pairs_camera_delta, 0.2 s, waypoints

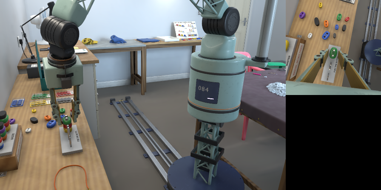R -294 84 935, -12 81 57, 90 -15 40, 44. Base. Camera 485, 0 -94 -35

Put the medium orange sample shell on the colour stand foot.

position x=-1 y=-19 z=-6 rotation rx=+0.1 ry=-0.2 rz=+0.1 | base forward=+0 left=+0 turn_left=+0.0
